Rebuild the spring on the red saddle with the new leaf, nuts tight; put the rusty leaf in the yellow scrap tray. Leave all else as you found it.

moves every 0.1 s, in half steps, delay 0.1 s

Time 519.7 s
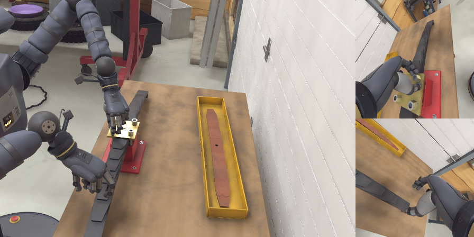C532 R458671425500600500599500490061t515509625i524585626m506585626r490540566l478539560e379647372 L457683517500600500442500581027t515474624i523432625m506432625r490460566l478461560e412591595

L498500501500460500500e488476472
L500500500500456500500e490480471
L501500497500448500500e501494484
L501500497500442500500e516510496
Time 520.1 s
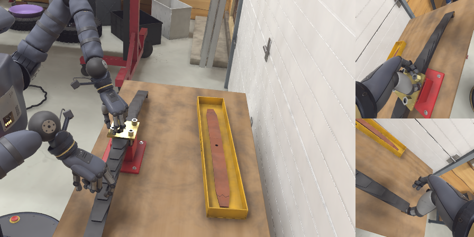C532 R458671425500600500599500490061t515509625i524585626m506585626r490540566l478539560e379647372 L456684517500600501421499561027t515474624i523432625m506432625r490460566l478461560e410588590

L502498499499442498500e527520500
L500500500500430500500e542528490
L500500500498408501500e552526460
L501500497498390501500
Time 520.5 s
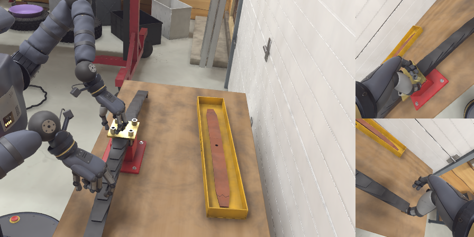C532 R458670426500600500600500490061t515509625i524585626m506585626r490540566l478539560e379647372 L457683517500600500401500512027t515474624i523432625m506432625r490460566l478461560e418593588

L501500497500382500500
L498500496502380499500e545524408
L499500498503380501500e566560435
L502504504501382502500
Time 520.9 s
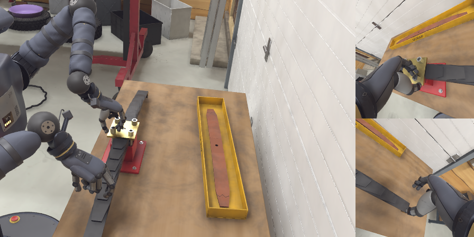C532 R457671425500600500599500490061t515509625i524585626m506585626r490540566l478539560e379647372 L457683516501600500426501433027t515474624i523432625m506432625r490460566l478461560e427598569

L502504504499382503500
L499500498501386502500e512516440
L498498496501396502500
L500500500500408500500e493496454
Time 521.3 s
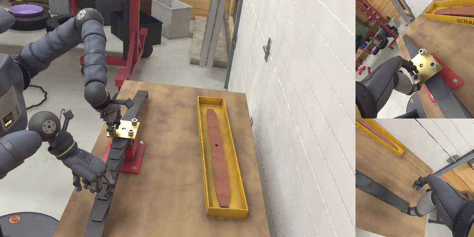C532 R458671425500600500599500490061t515509625i524585626m506585626r490540566l478539560e379647372 L457683516500600500499500400027t515474624i523432625m506432625r490460566l478461560e432602557

L500502504500422500500e467470438
L501498502500438500500e453462430
L499496498500462500500e467476452
hold
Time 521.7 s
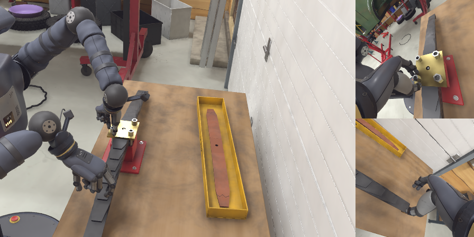C532 R458671425500600500599500490061t515509625i524585626m506585626r490540566l478539560e379647372 L457683516500600500543501410027t515474624i523432625m506432625r490460566l478461560e425597545

hold
L502502504
Lt500498500i500502500m500502500
L499500498500504500500t500495500i500505500m500504500
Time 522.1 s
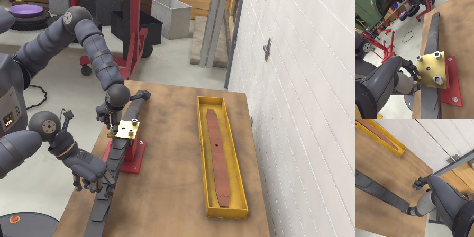C532 R458671425500600500599500490061t515509625i524585626m506585626r490540566l478539560e379647372 L457683516499600500544500410026t515474624i523433625m506433625r490460566l478461560e425597545

L499500498499508498500e504500507
L500500500499510498500t500495500i500505500m500504500e506502512
L499500503500512500500t500496500i500505500m500504500
L498500501501512502500t500501500i500505500m500504500e505504511
